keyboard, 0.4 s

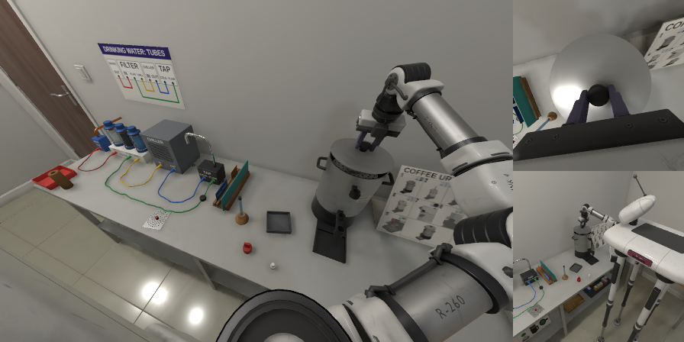R 373 333 490, 8 98 20, 93 0 -37, 35. Base. Camera 715, 0 68 74, 100 0 0

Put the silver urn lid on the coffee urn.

> d1 f4 x12
